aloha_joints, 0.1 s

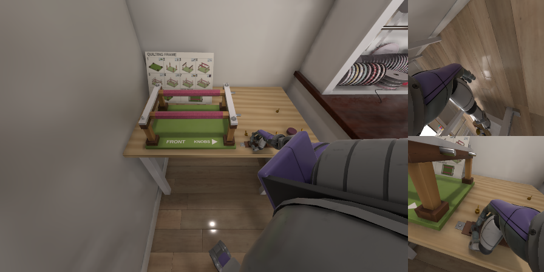R joints 158 144 -147 101 58 -29 26, 302 -501 765, 33 30 -90, 74 -68 5, 8, tips 18 30 106, 18 62 108, 6 44 67, -10 41 59. L joints 15 26 -95 32 97 -33 74, -196 246 483, -65 -65 -40, 31 -70 64, 96, tips 15 12 123, 21 -106 124, 4 -106 125, -13 -107 122. Torso joints 445. Base. Head -40 50. Camera 139 -50 1325, 49 -42 -76, -64 -76 0
[0.264, 0.456, -1.664, 0.554, 1.691, -0.573, 1.296, 1.00, 0.015, 0.012, 0.123, 0.021, -0.106, 0.124, 0.004, -0.106, 0.125, -0.013, -0.107, 0.122, 2.766, 2.520, -2.564, 1.770, 1.014, -0.502, 0.449, 0.08, 0.018, 0.030, 0.106, 0.018, 0.062, 0.108, 0.006, 0.044, 0.067, -0.010, 0.041, 0.059, 0.445, 0.000, 0.000, 0.000, -0.700, 0.868]

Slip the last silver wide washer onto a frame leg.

[0.265, 0.458, -1.666, 0.560, 1.688, -0.571, 1.302, 1.00, 0.015, 0.012, 0.123, 0.021, -0.106, 0.124, 0.004, -0.106, 0.125, -0.013, -0.107, 0.122, 2.739, 2.503, -2.547, 1.791, 1.017, -0.503, 0.473, 0.00, 0.017, 0.031, 0.105, 0.019, 0.058, 0.107, 0.006, 0.044, 0.065, -0.010, 0.041, 0.058, 0.445, 0.000, 0.000, 0.000, -0.699, 0.868]
